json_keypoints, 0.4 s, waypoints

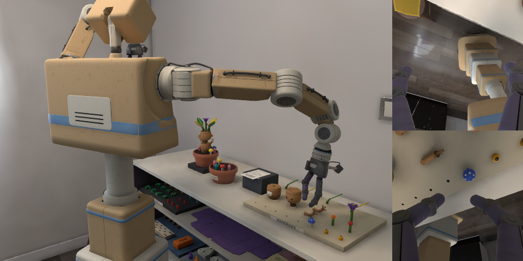R 250 -617 107, -11 18 -98, -82 -57 -1, 35, tips 0 -26 146, 0 26 146. L 403 243 505, 0 0 -100, 0 -100 0, 126, tips 0 75 146, 0 -74 147. Base. Camera -842 -809 565, 85 49 -20, 50 -87 -1
{"right": {"points": [263.6, -638.5, 224.4, 272.6, -601.5, 107.3, 227.2, -633.3, 106.9], "thumb": [0.0, -26.4, 145.7], "index": [0.0, 25.6, 146.4]}, "left": {"points": [403.4, 243.2, 625.5, 403.4, 170.4, 505.3, 403.3, 316.5, 505.6], "thumb": [0.0, 74.5, 146.0], "index": [0.0, -74.1, 146.5]}, "base": [0.0, 0.0, 0.000]}

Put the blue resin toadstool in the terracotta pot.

{"right": {"points": [251.6, -658.8, 188.5, 259.0, -621.9, 71.2, 214.6, -655.6, 71.0], "thumb": [0.0, -26.2, 145.7], "index": [0.0, 25.1, 146.8]}, "left": {"points": [402.9, 243.4, 624.6, 402.8, 170.3, 504.6, 402.8, 316.4, 504.7]}, "base": [0.2, 0.1, 0.000]}
